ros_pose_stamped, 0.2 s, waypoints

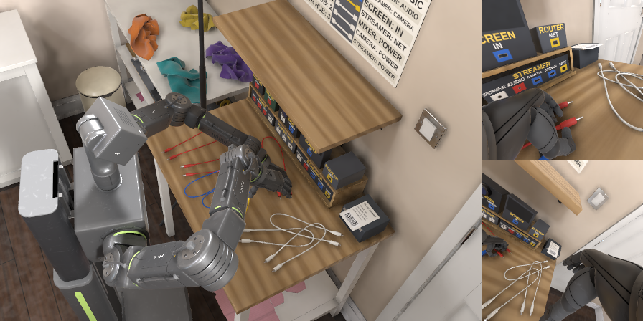R 470 -64 339, 0 0 -100, 100 0 0, 81, tips 13 -10 103, 18 89 104, 3 90 105, -11 90 102, -24 88 86. L 595 145 9, -2 -50 -86, -100 4 0, 12, tips 14 -22 91, 14 -56 91, 5 -37 63, -8 -34 56, -18 -33 51. Base. Camera 186 -745 1395, 17 60 -78, 97 -23 4
right_pose: {position: {x: 0.4697, y: -0.0639, z: 0.3387}, orientation: {x: -0.707, y: -0.707, z: 0.001, w: 0.000}}
right_gripper: {position: 0.0806}
right_thumb: {thumb_x: 0.0125, thumb_y: -0.0103, thumb_z: 0.1033}
right_index: {index_x: 0.0178, index_y: 0.0890, index_z: 0.1043}
right_middle: {middle_x: 0.0033, middle_y: 0.0896, middle_z: 0.1053}
right_ring: {ring_x: -0.0106, ring_y: 0.0899, ring_z: 0.1022}
right_little: {little_x: -0.0237, little_y: 0.0878, little_z: 0.0858}
left_pose: {position: {x: 0.5955, y: 0.1447, z: 0.0086}, orientation: {x: 0.669, y: -0.696, z: 0.182, w: 0.187}}
left_gripper: {position: 0.0118}
left_thumb: {thumb_x: 0.0141, thumb_y: -0.0221, thumb_z: 0.0907}
left_index: {index_x: 0.0143, index_y: -0.0564, index_z: 0.0913}
left_middle: {middle_x: 0.0053, middle_y: -0.0367, middle_z: 0.0629}
left_ring: {ring_x: -0.0083, ring_y: -0.0337, ring_z: 0.0559}
left_little: {little_x: -0.0182, little_y: -0.0328, little_z: 0.0505}
base: {forward: 0.0000, left: 0.0000, turn_left: 0.000}

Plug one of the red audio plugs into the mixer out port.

right_pose: {position: {x: 0.4698, y: -0.0639, z: 0.3387}, orientation: {x: -0.707, y: -0.707, z: 0.001, w: 0.001}}
left_pose: {position: {x: 0.5951, y: 0.1451, z: -0.0023}, orientation: {x: 0.669, y: -0.696, z: 0.182, w: 0.187}}
left_gripper: {position: 0.0117}
left_thumb: {thumb_x: 0.0142, thumb_y: -0.0221, thumb_z: 0.0907}
left_index: {index_x: 0.0139, index_y: -0.0564, index_z: 0.0913}
left_middle: {middle_x: 0.0045, middle_y: -0.0367, middle_z: 0.0626}
left_ring: {ring_x: -0.0076, ring_y: -0.0338, ring_z: 0.0556}
left_little: {little_x: -0.0178, little_y: -0.0320, little_z: 0.0499}
base: {forward: 0.0001, left: -0.0002, turn_left: -0.001}
